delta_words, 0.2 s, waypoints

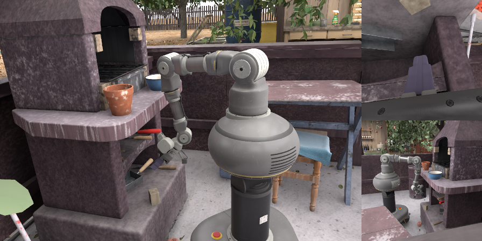R -172 711 1283, -71 71 1, -1 0 -100, 0. Camera 918, -2 35 94, 100 6 0

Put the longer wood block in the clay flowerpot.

R left 2 down 4 near 1 cw 2 open 40
